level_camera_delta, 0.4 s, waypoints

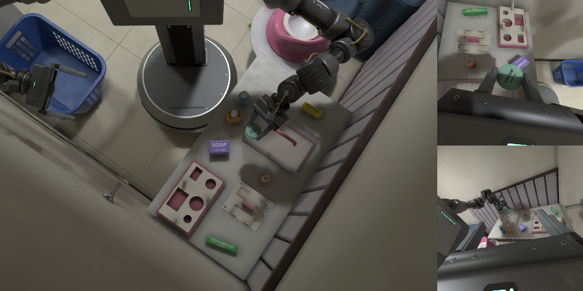R -377 1014 312, 96 13 -24, -26 18 -95, 110. L 129 1255 271, -50 74 -45, -68 0 74, 51. Base. Camera 1445, 1 99 17, 100 -1 0

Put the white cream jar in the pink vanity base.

R499500500500500500500 L405520385500487500491 B500500500
